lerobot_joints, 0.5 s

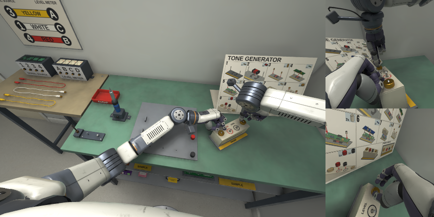R joints 83 50 -99 107 49 -95 120, 547 -301 942, 0 0 -100, 51 -86 0, 20, tips 17 31 123, 24 66 125, 6 67 125, -10 42 62, -22 39 56. L joints 29 2 -46 79 86 -39 -39, 492 -206 919, -12 -74 -66, -47 63 -62, 0, tips 21 -44 80, 17 -50 125, 7 -44 74, -10 -40 66, -22 -39 60. Torso joints 738. Base. Camera 124 14 1445, 64 10 -76, 15 -99 0
{"right_j1.pos": 83.5, "right_j2.pos": 50.3, "right_j3.pos": -99.5, "right_j4.pos": 107.0, "right_j5.pos": 49.3, "right_j6.pos": -95.5, "right_j7.pos": 119.5, "right_grip.pos": 21, "right_thumb_x.pos": 17.1, "right_thumb_y.pos": 31.2, "right_thumb_z.pos": 123.3, "right_index_x.pos": 23.8, "right_index_y.pos": 65.8, "right_index_z.pos": 125.3, "right_middle_x.pos": 6.0, "right_middle_y.pos": 67.2, "right_middle_z.pos": 124.9, "right_ring_x.pos": -10.3, "right_ring_y.pos": 41.6, "right_ring_z.pos": 61.8, "right_little_x.pos": -21.6, "right_little_y.pos": 39.1, "right_little_z.pos": 55.6, "left_j1.pos": 29.5, "left_j2.pos": 2.4, "left_j3.pos": -45.8, "left_j4.pos": 79.0, "left_j5.pos": 86.4, "left_j6.pos": -38.8, "left_j7.pos": -38.6, "left_grip.pos": 0, "left_thumb_x.pos": 21.4, "left_thumb_y.pos": -43.8, "left_thumb_z.pos": 80.3, "left_index_x.pos": 16.9, "left_index_y.pos": -49.5, "left_index_z.pos": 124.9, "left_middle_x.pos": 6.5, "left_middle_y.pos": -43.6, "left_middle_z.pos": 74.2, "left_ring_x.pos": -10.1, "left_ring_y.pos": -40.0, "left_ring_z.pos": 66.4, "left_little_x.pos": -22.4, "left_little_y.pos": -39.0, "left_little_z.pos": 59.6, "t1.pos": 737.5, "forward.pos": 0.0, "left.pos": 0.0, "turn_left.pos": 0.0}

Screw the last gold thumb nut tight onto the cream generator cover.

{"right_j1.pos": 84.8, "right_j2.pos": 50.7, "right_j3.pos": -98.2, "right_j4.pos": 107.6, "right_j5.pos": 50.7, "right_j6.pos": -96.9, "right_j7.pos": 118.2, "right_grip.pos": 36, "right_thumb_x.pos": 15.2, "right_thumb_y.pos": 21.4, "right_thumb_z.pos": 124.5, "right_index_x.pos": 23.6, "right_index_y.pos": 71.1, "right_index_z.pos": 125.3, "right_middle_x.pos": 6.7, "right_middle_y.pos": 72.1, "right_middle_z.pos": 125.1, "right_ring_x.pos": -10.3, "right_ring_y.pos": 40.9, "right_ring_z.pos": 66.1, "right_little_x.pos": -20.9, "right_little_y.pos": 39.4, "right_little_z.pos": 58.5, "left_j1.pos": 29.4, "left_j2.pos": 2.1, "left_j3.pos": -46.0, "left_j4.pos": 77.8, "left_j5.pos": 86.3, "left_j6.pos": -38.8, "left_j7.pos": -39.3, "left_grip.pos": 0, "left_thumb_x.pos": 21.2, "left_thumb_y.pos": -44.0, "left_thumb_z.pos": 80.3, "left_index_x.pos": 15.6, "left_index_y.pos": -54.0, "left_index_z.pos": 125.5, "left_middle_x.pos": 6.6, "left_middle_y.pos": -43.6, "left_middle_z.pos": 74.1, "left_ring_x.pos": -9.9, "left_ring_y.pos": -40.7, "left_ring_z.pos": 66.8, "left_little_x.pos": -22.3, "left_little_y.pos": -39.0, "left_little_z.pos": 59.5, "t1.pos": 737.1, "forward.pos": 0.0, "left.pos": 0.0, "turn_left.pos": 0.0}
